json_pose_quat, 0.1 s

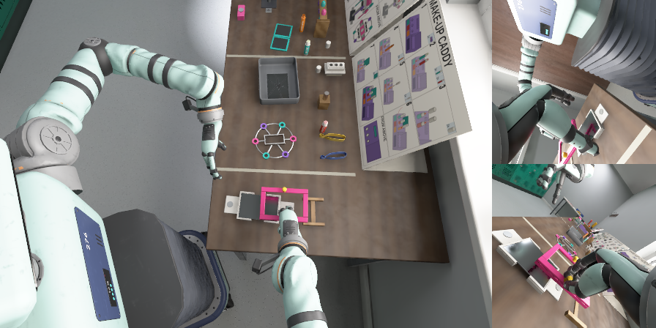R 489 -23 74, 13 23 -96, 44 86 27, 0, tips 13 33 103, 22 48 107, 5 42 104. L 391 177 125, 16 -36 -92, 51 83 -23, 81, tips 12 8 104, 17 -87 105, 3 -87 105. Base. Camera 362 -134 850, 11 35 -93, 92 -39 -4
{"right": {"position": [0.489, -0.023, 0.074], "rotation": [0.034, 0.234, 0.963, 0.130], "gripper": 0.000, "thumb": [0.013, 0.033, 0.103], "index": [0.022, 0.048, 0.107], "middle": [0.005, 0.042, 0.104]}, "left": {"position": [0.391, 0.177, 0.125], "rotation": [0.125, 0.251, 0.947, -0.155], "gripper": 0.081, "thumb": [0.012, 0.008, 0.104], "index": [0.017, -0.087, 0.105], "middle": [0.003, -0.087, 0.105]}, "base": [0.000, 0.000, 0.000]}

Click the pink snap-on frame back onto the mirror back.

{"right": {"position": [0.455, -0.005, 0.065], "rotation": [0.014, 0.232, 0.964, 0.126], "thumb": [0.013, 0.039, 0.101], "index": [0.019, 0.038, 0.103], "middle": [0.005, 0.041, 0.103]}, "left": {"position": [0.386, 0.187, 0.127], "rotation": [0.132, 0.254, 0.944, -0.166]}}
